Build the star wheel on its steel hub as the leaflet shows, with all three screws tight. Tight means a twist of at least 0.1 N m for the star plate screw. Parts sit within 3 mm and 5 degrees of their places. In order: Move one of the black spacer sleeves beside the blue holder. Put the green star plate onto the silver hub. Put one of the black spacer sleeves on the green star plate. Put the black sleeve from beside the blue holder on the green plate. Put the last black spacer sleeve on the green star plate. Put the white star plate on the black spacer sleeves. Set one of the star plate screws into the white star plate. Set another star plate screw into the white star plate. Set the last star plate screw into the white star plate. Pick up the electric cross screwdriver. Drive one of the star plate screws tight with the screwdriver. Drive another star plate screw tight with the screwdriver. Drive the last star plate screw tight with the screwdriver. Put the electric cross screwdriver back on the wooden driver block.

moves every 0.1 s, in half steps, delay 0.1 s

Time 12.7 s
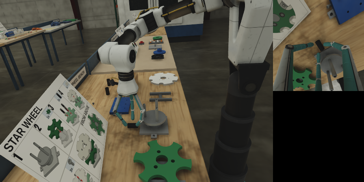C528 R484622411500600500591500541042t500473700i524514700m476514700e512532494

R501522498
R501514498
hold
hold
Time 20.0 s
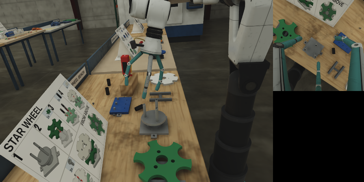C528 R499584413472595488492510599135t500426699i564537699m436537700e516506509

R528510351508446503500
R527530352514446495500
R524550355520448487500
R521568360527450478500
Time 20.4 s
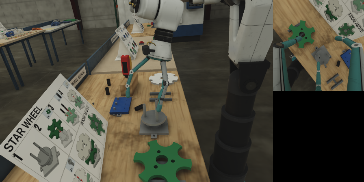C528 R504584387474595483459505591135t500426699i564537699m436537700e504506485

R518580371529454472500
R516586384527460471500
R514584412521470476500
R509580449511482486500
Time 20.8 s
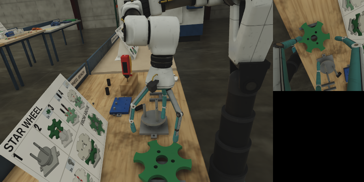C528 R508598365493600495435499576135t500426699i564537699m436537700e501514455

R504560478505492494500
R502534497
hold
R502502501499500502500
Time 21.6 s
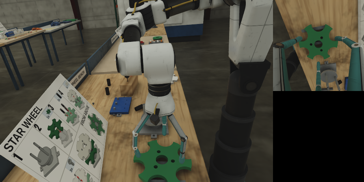C528 R510610359500600500429500571135t500426699i564537699m436537700e502521445

hold
hold
R503498500
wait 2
R502522501
R503544502500498500500
R505558504
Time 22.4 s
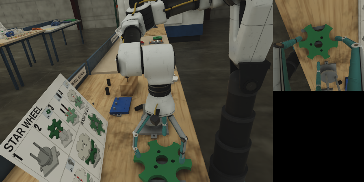C528 R510612359500600500429499571135t500426699i564537699m436537700e502521445

R503552502
R502544501
R503534500
R501522498
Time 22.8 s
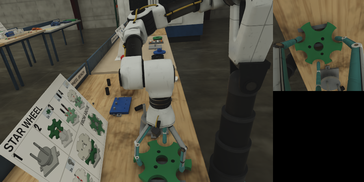C528 R510621360500600500429500570135t500426699i564537699m436537700e504526445

hold
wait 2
Rt500503500i497499500m502499500
Rt500508500i492496500m507496500
Rt500512500i489494500m510494500
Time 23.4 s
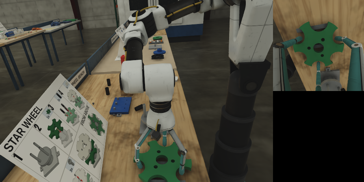C528 R510623360500600500429500570133t500427699i563537699m437536700e504528445

Rt500512500i489494500m510494500
Rt500504500i494496500m505497500
Rt500515500i479487500m520489500
Rt500527499i465478497m535480497
Rt500532498i460476496m540477496
Ri460476495
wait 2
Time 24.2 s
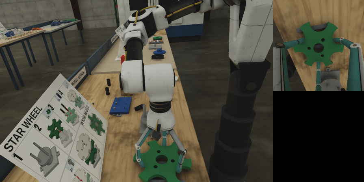C528 R510623360500600500429500570114t500437699i555532699m445532700e504528445

R503472500498502499500m539477495
R503446502498506499500
R502426511500522500500
R502422524500538500500
R500426533500554500500
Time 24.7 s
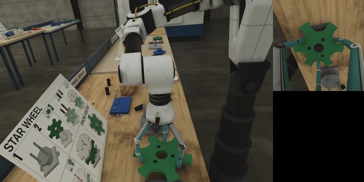C528 R510617360500600500432500573114t500437699i555532699m445532700e503524447

R498432539500562500500
R500440540501566498500
R500442540501566498500
R500448540501566498500
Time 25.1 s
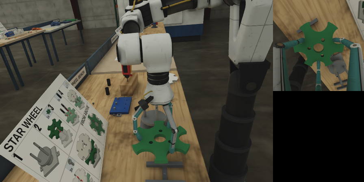C528 R510605367500600499461501592114t500437699i555532699m445532700e501519454

R501454541500566500500
R501462541502568501500
R500468540502568501500
R501474538501566498500
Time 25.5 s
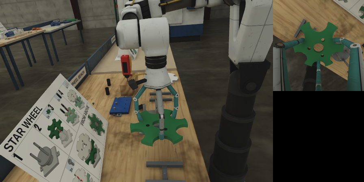C528 R509596374500600499501501600114t500437699i555533699m445532700e501515463

R501478538501566498500
R500484540501566498500
R501488538500568500500
R501494538500568500500
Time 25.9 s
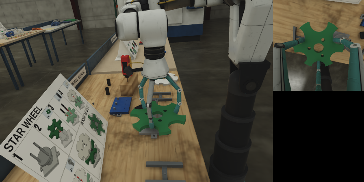C528 R509593382500600500541500591114t500437699i555532699m445532700e502514470

R501496538502566501500
R498498539503566500500
R498496539501566498500
R498498539501568498500
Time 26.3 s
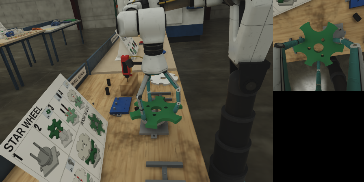C528 R509592389500600500574500567114t500437699i555532699m445532700e503515477

R501498538500566500500
R501498538502566501500
R501498538500566500500
R501498538500568500500
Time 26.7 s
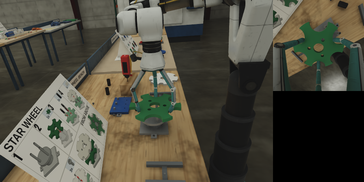C528 R508592396500600500595500532114t500437699i555532699m445532700e505517485

R500498540500568500500
R501498538500566500500
R498498539501566498500
R499498537501566498500
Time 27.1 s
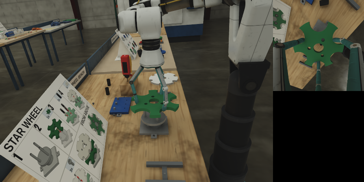C528 R508592404500600499600500491114t500437699i555532699m445532700e508518492

R499498537503564500500
R501502531502556501500
R502506524500544500500
R502516514500528500500
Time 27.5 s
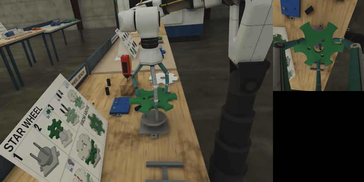C528 R508593411500600500589500454114t500437699i555532699m445532700e512520499

R501522506500514500500
R502518501
hold
R502500497
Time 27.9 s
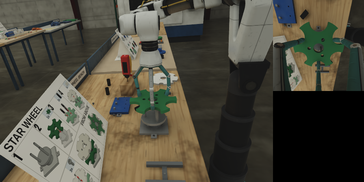C528 R508596413500600500582500443114t500437699i555532699m445532700e513522501

hold
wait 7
R500502497
R498506499500502500500
R498510499
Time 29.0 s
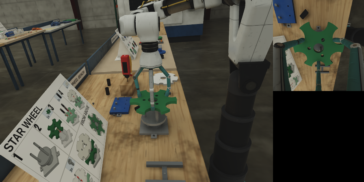C528 R508597413500600500582500443114t500437699i555532699m445532700e513522501

R500508497
R501510498
R502510497
R501512498
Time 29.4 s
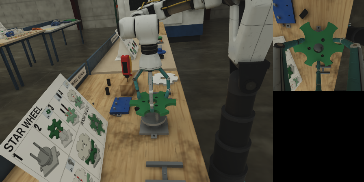C528 R507599413500600500582499442114t500437699i555532699m445532700e514524501

R501510498
R502512497
R502510497
R502508497
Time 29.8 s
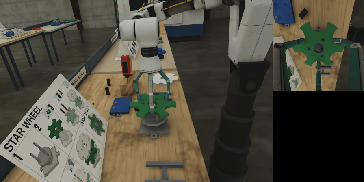C528 R507601413500600500582500442114t500437699i555532699m445532700e514525501

hold
hold
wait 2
R502498497
R504490498499498502500
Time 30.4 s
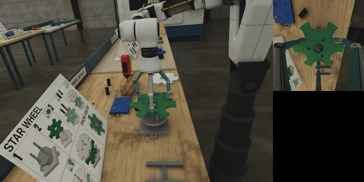C528 R507601413500600500582499442114t500437699i555532699m445532699e514525501

R504492498
R502498497
R502506497500500500500
R502510497
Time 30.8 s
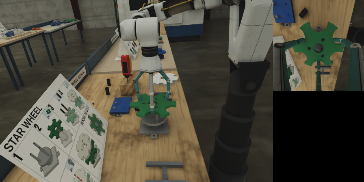C528 R507601413500600499582500443114t500437699i555532699m445532700e514525501

hold
R502506497
hold
hold
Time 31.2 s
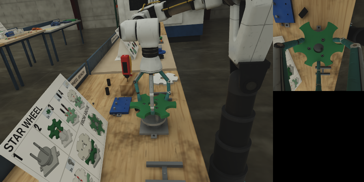C528 R508601413499600499582500443114t500437699i555532699m445532700e514525501

hold
R501496498
R501488498
R501492498
R501498498
R501506498
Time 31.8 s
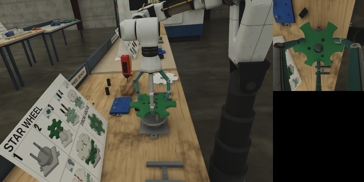C528 R507601413500600499582500443114t500437699i555532699m445532700e514525501

R501510498
R502506497500502500500m538476495
R502502497
hold
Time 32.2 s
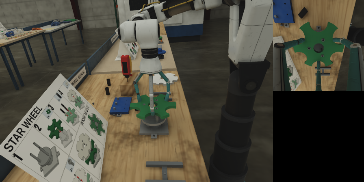C528 R507602413500600499582499443114t500437699i555532699m445532700e514526501

hold
hold
R501512498
R501526498
R501538498
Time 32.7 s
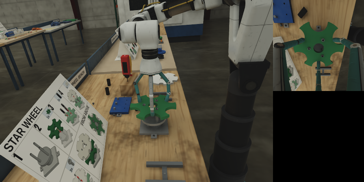C528 R507604413500600499582499442114t500437699i555533699m445532700e515526501

R501538498
R502538497
R502534497
R502526497
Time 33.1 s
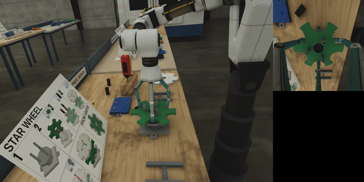C528 R508611413500600499582499442114t500437699i555533699m445532700e516530501

R501518498
hold
hold
hold
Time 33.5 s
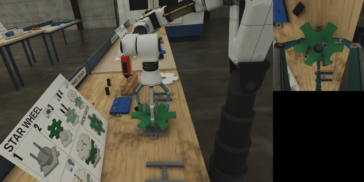C528 R507614413500600499582499442114t500437699i555533699m445532700e516532501

R502500497t500523500i470482498m529482498
Rt500508500i490494500m510494500
Rt500499500i501500500m499500500
R501498498t500499500i501501500m499501500
Rt500498500i501501500m499501500
Rt500498500i501501500m499501500
Rt500494500i504502500m496502500
Rt500491500i508504500m491504500
Ri506502500m494503500
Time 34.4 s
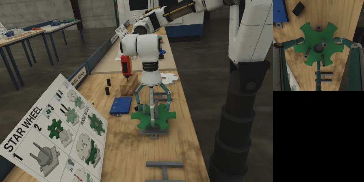C528 R507614413500600499582499442123t500432699i558535699m441535700e516532501

Rt500497500m498501500
R502494497
R502474497
R502448497
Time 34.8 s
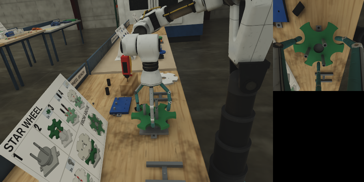C528 R508614413500600499582499442136t500426699i564537699m436537700e516532501

R501426498e490456507
R501418498
R501426498
R502442497
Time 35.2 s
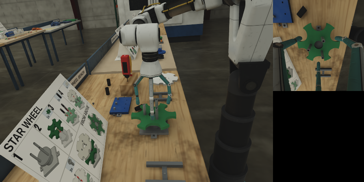C528 R507604413500600499582500442136t500426699i564537699m436537700e515526501

R502464497
hold
hold
hold
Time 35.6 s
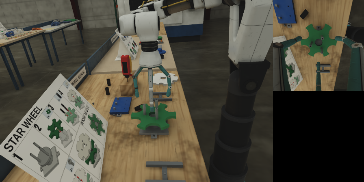C528 R507596413500600499582499442136t500426699i564537699m436537700e514522502

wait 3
R480488530499510512500t500507500i494497500m505497500
R456478562496522525500t500513500i489494500m509494500
R433470595492534537500t500514500i489494500m510494500
R425470612490538540500t500513500i489493500m510494500
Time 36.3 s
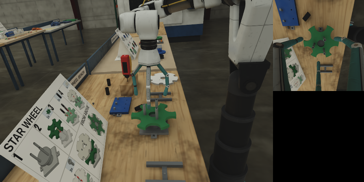C528 R504595417494600498578504438123t500433699i558534699m441534700e516521506

R416472617490542540500t500513500i489494500m511494500
R413476617491542536500t500513500i489494500m511494500
R412484616493542530500t500513500i489494500m511494500e585484583
R410490615493542525500t500512500i489494500m510494500e576486565
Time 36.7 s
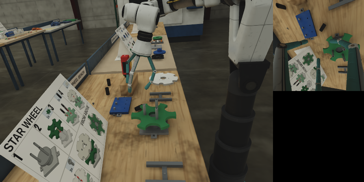C528 R488590438471595496558515420089t500451699i544526699m454526699e531517525

R406498614497542518500t500512500i490494500m510494500
R404504613504544508500t500511500i490494500m510494500
R403516612514546495500t500509500i490494500m510494500
R402526606522548484500t500504500i496498500m509495500
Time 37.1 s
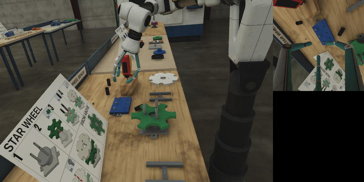C528 R471589459460592503534518408058t500467699i531518699m467519700e541515534

R403536597533548473500t500502500i496498500m505498500
R407544590542548464500t500502500i497498500m503499499e393500399
R418552578546544462500t500508498i489494497m509495497
R431560568543538467500t500501500i499499500m502498500
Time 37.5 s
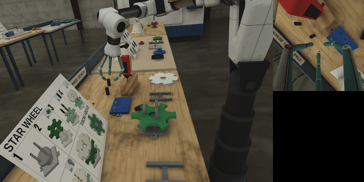C528 R454596479478593529510531406043t500472699i524514699m476514699e529516524

R458564549531524479500t500498501m498501501
R481562531
R498542516507504498500i502501501
R502520507
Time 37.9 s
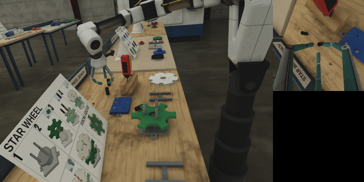C528 R446606491500587549501549413041t500473699i523513699m477513699e516519507

hold
hold
hold
hold
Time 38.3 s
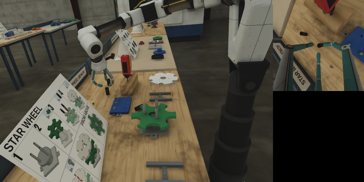C528 R446609492500587549500549413042t500473699i524514700m476514699e516521506

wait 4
R501496496
hold
hold
hold
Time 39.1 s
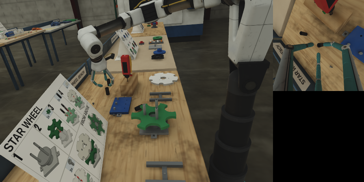C528 R446609492500587549500549413042t500473699i524514700m476514699e516521506

R501516506
R499536514
R499548517
R499546514500498500500
R500538510
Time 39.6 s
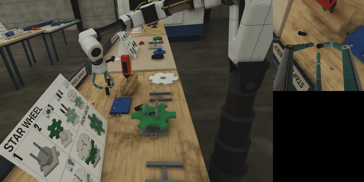C528 R446614494500587549500549413042t500473699i524514700m476514699e516523505

R500534507
R502522504
hold
hold
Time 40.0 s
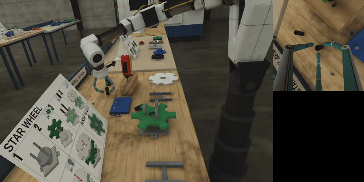C528 R445621496500587549501549413042t500473699i524514700m476514699e516526504

hold
Rt500503500i497498500m502499500
Rt500508500i492496500m507496500
Rt500512500i489494500m510494500
